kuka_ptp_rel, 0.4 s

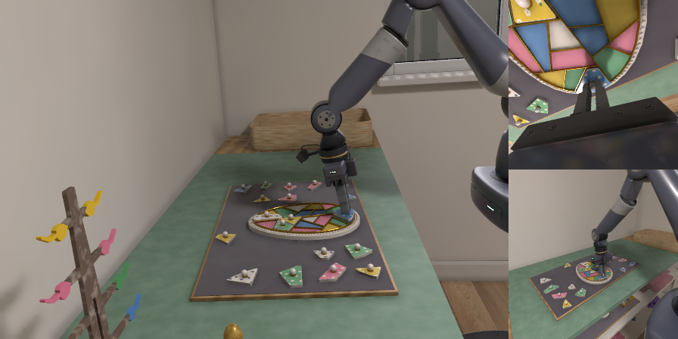R joints -1 49 88 3 53 10, 483 14 50, -17 4 -98, -20 -98 0, 11. Torso joints 478. Base. Camera 582 1128 484, 10 -95 -28, -99 -8 -8

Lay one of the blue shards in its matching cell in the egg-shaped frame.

PTP_REL {A1 -0.05, A2 0.79, A3 0.12, A4 0.02, A5 -0.86, A6 0.01}
GRIP(23.7)
